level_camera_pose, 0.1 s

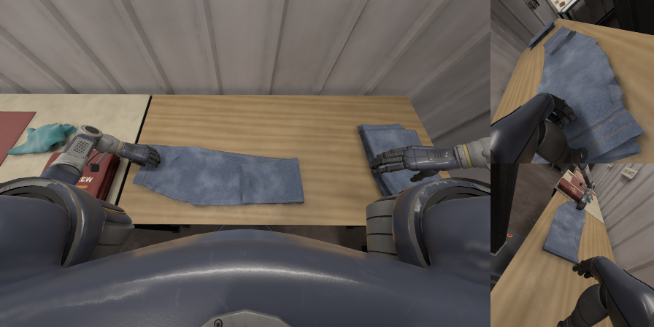R 480 495 182, 0 100 0, -96 0 27, 96, tips 15 -12 123, 21 106 124, 4 107 126, -12 107 122, -28 105 102. L -442 697 305, 1 100 0, -100 1 1, 46, tips 15 -11 124, 21 -72 125, 4 -72 125, -12 -71 122, -28 -73 109. Base. Head 0 66. Camera 1537, 0 91 41, 100 0 0
R620624295500600500404500527096t500500500i500500500m500500500r500500500l500500500 L390674326501600500400501501046t500500500i500500500m500500500r500500500l500500500 B500500500 E500500

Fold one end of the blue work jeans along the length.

Rt500501500i500501500r500500499 L390675326502600500400502501030t500498500i500505500m500505500r500505500l500505500
